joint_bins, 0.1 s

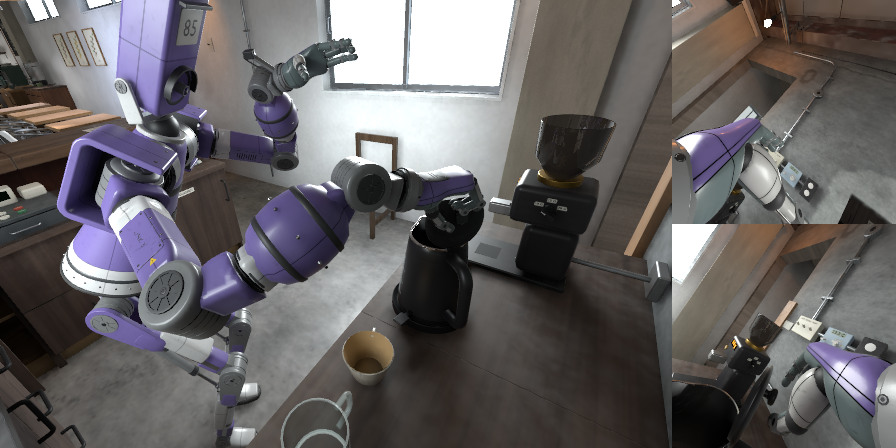R joints 83 61 -29 90 62 -48 10, 668 -367 304, 54 10 -84, 83 11 55, 26, tips 15 18 124, 15 75 126, 6 43 74, -10 40 66. L joints 94 14 -33 128 19 -67 106, 487 -71 543, 33 -95 -2, -86 -29 -42, 96, tips 15 12 123, 21 -106 124, 4 -106 125, -13 -107 122. Torso joints 400. Camera 395 -815 592, 10 85 -51, 99 -15 -7

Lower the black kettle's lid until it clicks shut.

127 127 128 129 126 128 130 36 128 130 128 128 125 128 128 128 128 128 128 128 128 128 128 128 128 128 128 255 128 128 128 128 128 128 128 128 128 128 128 128 128
